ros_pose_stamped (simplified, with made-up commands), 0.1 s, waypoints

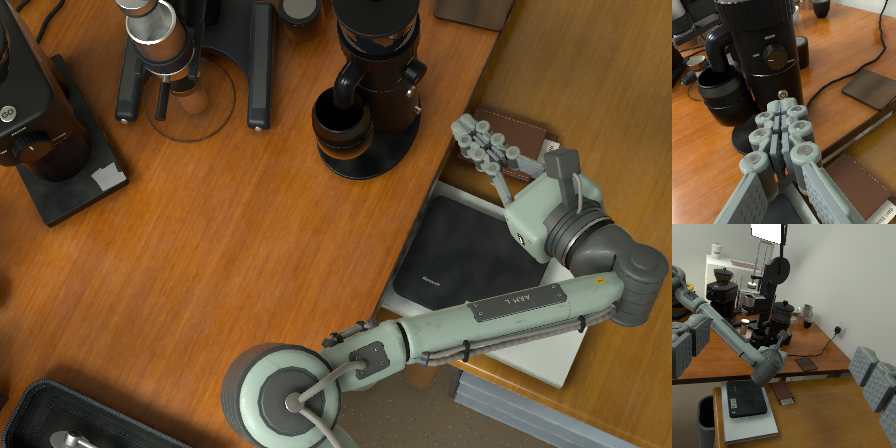R 350 78 462, 37 93 -7, 93 -37 4, 116. L 550 477 159, 45 82 -35, 88 -47 4, 0. Camera 181 369 1153, 22 19 -96, 42 -91 -9
right_pose: {position: {x: 0.3502, y: 0.0779, z: 0.4617}, orientation: {x: -0.596, y: -0.424, z: -0.572, w: 0.371}}
right_gripper: {position: 0.1160}
left_pose: {position: {x: 0.5499, y: 0.4775, z: 0.1589}, orientation: {x: -0.697, y: -0.433, z: -0.497, w: 0.282}}
left_gripper: {position: 0.0000}

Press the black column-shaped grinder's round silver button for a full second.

right_pose: {position: {x: 0.3502, y: 0.0781, z: 0.4618}, orientation: {x: -0.596, y: -0.424, z: -0.572, w: 0.371}}
left_pose: {position: {x: 0.5726, y: 0.4954, z: 0.1064}, orientation: {x: -0.669, y: -0.505, z: -0.440, w: 0.324}}
